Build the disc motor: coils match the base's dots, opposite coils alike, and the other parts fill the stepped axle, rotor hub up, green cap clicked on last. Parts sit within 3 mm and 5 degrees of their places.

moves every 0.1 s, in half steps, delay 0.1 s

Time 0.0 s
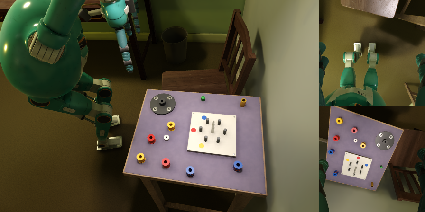C553 R464597373500600500483500599126t500425646i512574647m488574647e434568434 L456640471499600500517501401126t500575645i512426647m488426647e432592541

hold
B499499502
B497495508
B495490517
B492485525
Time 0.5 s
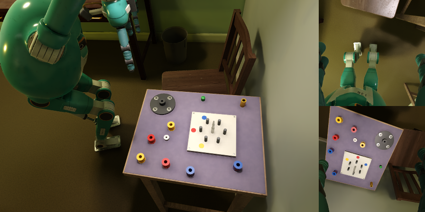C553 R466597374500600499481501598126t500425646i512574647m488574647e434568434 L455641472499600500518500402126t500575645i512426647m488426647e431592541

B489481533
B487477540
B485473546
B484469552
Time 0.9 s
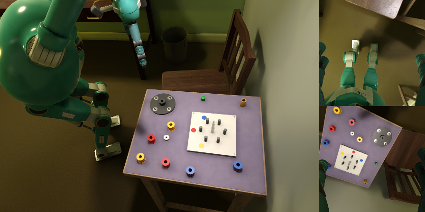C553 R471597376500600499473501596126t500425646i512574647m488574647e434568434 L452640474499600500527500404126t500575645i512426647m488426647e422592540

B483466557
B482464561
B481463563
B480462565
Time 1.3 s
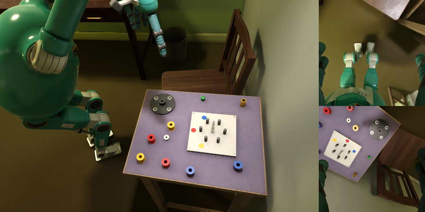C553 R482597384500600500455501589126t500425646i512574647m488574647e435568434 L445640476499600500545500411126t500575645i512426647m488426647e405592537

B480462565
B480462565
B481463563
B482464561
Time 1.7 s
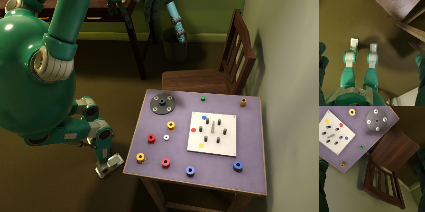C553 R491597395500600500438501579126t500425646i512574647m488574647e435568434 L437640477499600500561500421126t500575645i512426647m488426647e386592529

B483466557
B483469553
B485473547
B487477540
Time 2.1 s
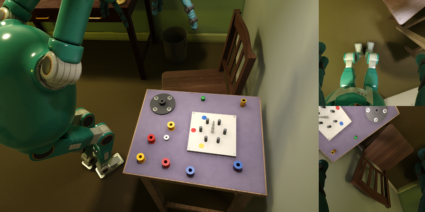C553 R498598405500600500426500567126t500425646i512574647m488574647e436568435 L431640477499600500574500432126t500575645i512426647m488426647e371592519

B490481533
B492485526
B494489518
B497494510
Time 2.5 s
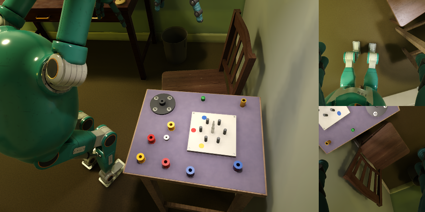C553 R501598411500600500420500560126t500425646i512574647m488574647e436568435 L427640477499600500580500440126t500575645i512426647m488426647e362592512

hold
hold
hold
hold
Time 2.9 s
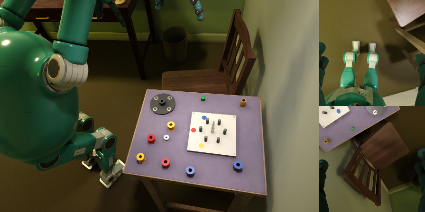C553 R501597412500600500419500559126t500425646i512574647m488574647e436568435 L427641477499600500580500441126t500575645i512426647m488426647e361592511

hold
R495500489t500508500i500492500m500492500
R486500476500498500500t500512500i500488500m500488500
R476500454500494500500t500511500i500489500m500489500
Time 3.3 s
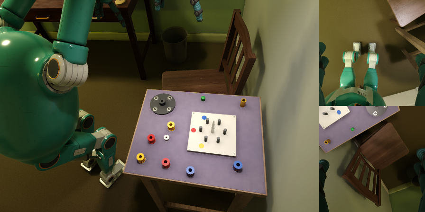C553 R500597410500600500419500559123t500429646i512570647m488570647e436568435 L427641477499600500580501441126t500575645i512426647m488426647e361592511

R466500434500492500500t500509499i500490499m500490499
R458500422500490500500t500507500i500489500m500489500e492490493
R457504419498488501500t500506500i500489500m500489500e504502500
R457512419498486501500t500506500i500488500m500488500e513506500
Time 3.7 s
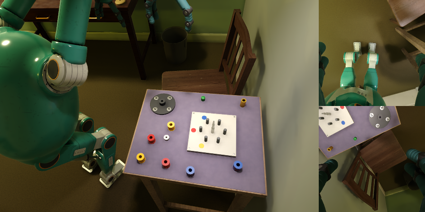C553 R493598396501600500416500553097t500441646i512556647m488556647e434565433 L426640477499600500580500441126t500575645i512426647m488426647e361592511

R458520418500484500500t500507500i500489500m500489500e519508498
R458530416500484500500t500507500i500489500m500489500e525510497
R458538416498484501500t500508500i500488500m500488500e530510492
R457548419498484501500t500508500i500488500m500488500e536514492
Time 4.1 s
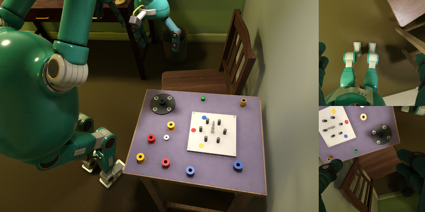C553 R484603378501600501410501543077t500448646i512543647m488543647e437567433 L427640477499600500580500441126t500575645i512426647m488426647e361592511

R457556419498484501500t500509500i500488500m500488500e545518487
R457564419498484501500t500509500i500488500m500488500e564528480
R458572418498482501500t500509500i500495500m500495500e574536473
R458582416498482501500t500511500i500494500m500494500e577536461
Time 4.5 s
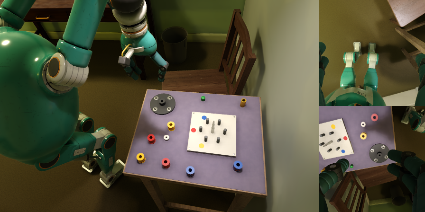C553 R474616360501600500405501532054t500458646i512529647m488529647e447570429 L426640477499600500580500441126t500575645i512426647m488426647e361592511

R456588417498484501500t500512500e572530447
R456590417498486501500t500509500i500499500m500499500e572532437
R457590421498488501500t500507498i500492498m500492498e562526426
R463590431498492501500t500504500i500499500m500499500e547516427
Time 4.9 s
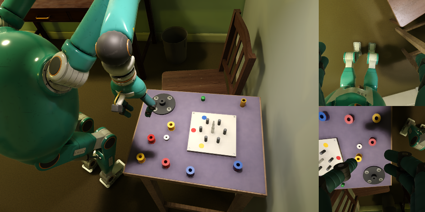C553 R465635342500600500402500522038t500470646i512526647m488526647e464577418 L426641477499600500580500441126t500575645i512426647m488426647e361592511

R469590444500494500500t500506499i500495499m500495499e548528433
R481586465t500513497i500492498m500492498e538532451
R492582484t500501500i500502500m500502500e524524471
R498572496
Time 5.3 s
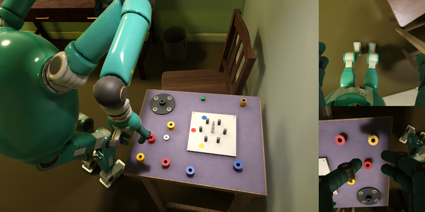C553 R460654331500600500402500518022t500480644i512519645m488519645e474583404 L427641477499600500580501441126t500575645i512426647m488426647e361592511

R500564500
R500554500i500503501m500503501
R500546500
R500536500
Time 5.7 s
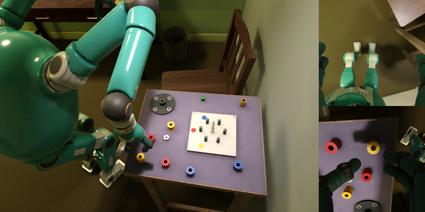C553 R460667331500600500402500518032t500475645i512524646m488524646e476585400 L427640477499600500580500441126t500575645i512426647m488426647e361592511

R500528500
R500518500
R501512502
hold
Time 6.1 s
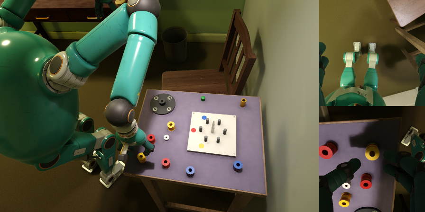C553 R460673331500600500402500518033t500475645i512525647m488525647e477586398 L427640477499600500580500441126t500575645i512426647m488426647e361592511

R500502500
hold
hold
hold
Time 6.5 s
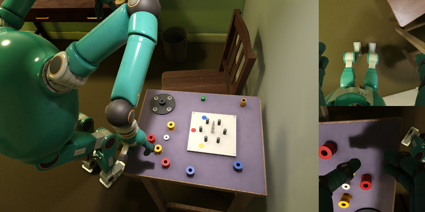C553 R460673331500600500402500518033t500475645i512525647m488525647e477586398 L427640477499600500580501441126t500575645i512426647m488426647e361592511

R512500506500494500500
R527500514500488500500
R547500524500484500500
R561502531500482500500
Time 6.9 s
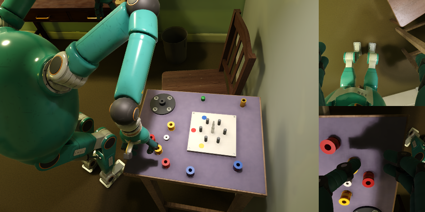C553 R462673333500600500401500514033t500475645i512525647m488525647e477586400 L426640477499600500580501441126t500575645i512426647m488426647e361592511

R558512528500482500500
R543522521500484500500
R523524511
R508518503
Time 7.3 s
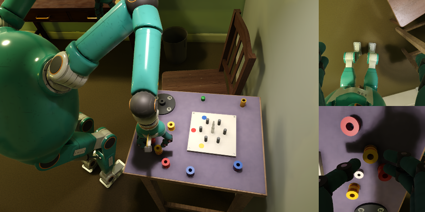C553 R474676338500600500400500501033t500475645i512525647m488525647e475587406 L427640477499600500580501441126t500575645i512426647m488426647e361592511

R500510500
R500504500
R500500500500498500500
R500500500
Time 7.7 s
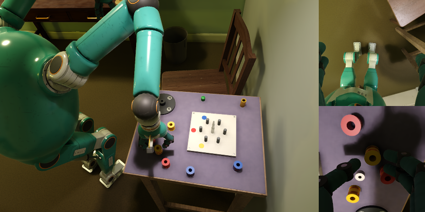C553 R475679339500600500400500500033t500475645i512525647m488525647e476587406 L427640477499600500580501440126t500575645i512426647m488426647e361592511

hold
R500502500
R500510500
R500520500500502500500
R500524500
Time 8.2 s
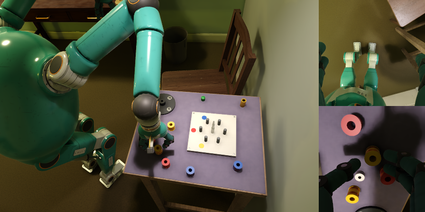C553 R475679339500600500400500499033t500475645i512525647m488525647e476587405 L427640477499600500580500441126t500575645i512426647m488426647e361592511

R500522500
R500512500
hold
hold
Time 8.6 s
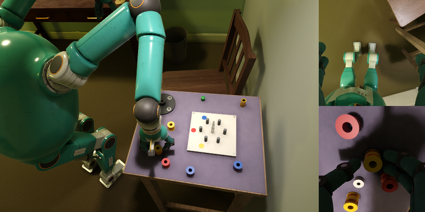C553 R475684339500600500400500500033t500475645i512525647m488525647e477588404 L427640477499600500580501441126t500575645i512426647m488426647e361592511

R500502500499500498500t500504500i500496500m500496500
Ri500495500m500495500
Rt500504500i500495500m500495500
Rt500504500i500495500m500495500
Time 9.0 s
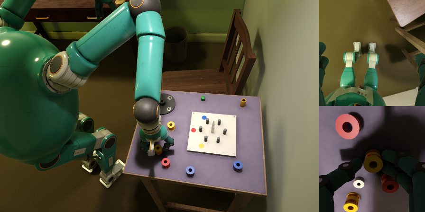C553 R475684339501600499400501500026t500478645i512521647m488521647e477588404 L427640477499600500580501441126t500575645i512426647m488426647e361592511

Rt500504500i500495500m500495500
Rt500504500i500495500m500495500
Rt500501500i500499500m500499500
Rt500505498i500496498m500496498
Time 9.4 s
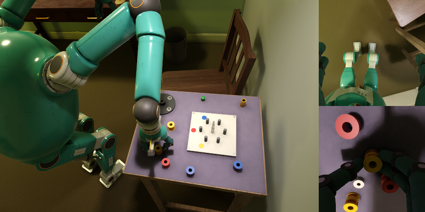C553 R475684339501600499400501500021t500480646i512518647m488518647e477588404 L427640477499600500580501441126t500575645i512426647m488426647e361592511

R503498501t500510496i500493497m500492497
R508488503500498500500t500513495i500490496m500490496
R520472504500496500500
R548450508500488500500m500490497
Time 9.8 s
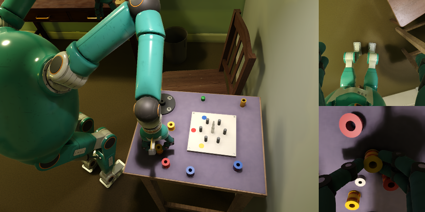C553 R476682339501600499400501499019t500481645i512517646m488517646e477588405 L427640477499600500580501441126t500575645i512426647m488426647e361592511

R579436511500482500500t500512496
R598448515500478500500
R605466516500474500500
R608484517500472500500
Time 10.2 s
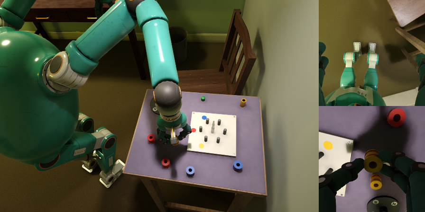C553 R491671342501600499401501488018t500482645i512517646m488517647e474587410 L426640477499600500580500441126t500575645i512426647m488426647e361592511

R608496517502474499500
R592502516502480499500
R570504511500484500500
R541504507
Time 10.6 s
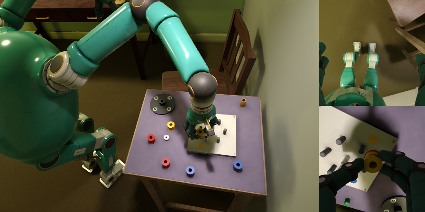C553 R515670346500600500405500468018t500482645i512517646m488517647e477591408 L427640477499600500580500441126t500575645i512426647m488426647e361592511

R516504501501496497500
hold
hold
hold
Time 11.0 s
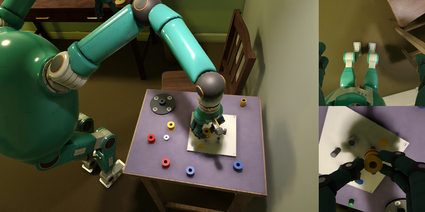C553 R518670346500600500406500465018t500482645i512517646m488517647e478592406 L427640477499600500580500441126t500575645i512426647m488426647e361592511

R500502500
R500506500503500501500
R499510498504500503500
R499512498
R500510500
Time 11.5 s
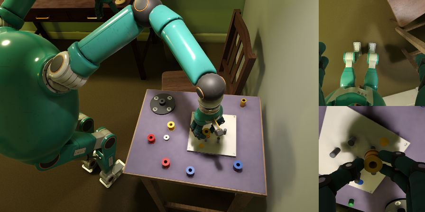C553 R518672346500600501406500465018t500482645i512517646m488517647e479592405 L427640477499600500580500441126t500575645i512426647m488426647e361592511

R500510500
R500510500
R500510500
R500510500
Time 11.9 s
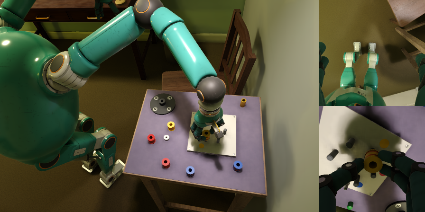C553 R518674346499600502406500465018t500482645i512517646m488517647e479593404 L427640477499600500580501441126t500575645i512426647m488426647e361592511

R500510500
R500510500
R500510500
R500510500
